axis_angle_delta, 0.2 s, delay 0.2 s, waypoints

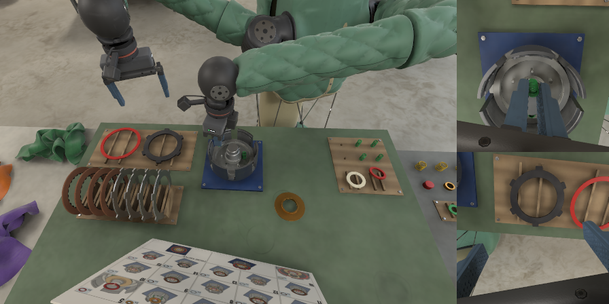R 326 -666 231, 0 0 -100, 0 -100 0, 110. L 447 -492 131, -5 -7 -100, -86 51 0, 11. Camera 839 -536 629, -56 10 -82, 24 97 -5

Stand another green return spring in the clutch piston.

right position: 0.0 0.0 0.0; rotation: -0.66 -0.75 -0.02 0.1
left position: 0.0 0.1 -3.7; rotation: 0.58 -0.81 -0.09 0.4; gripper: 0.0
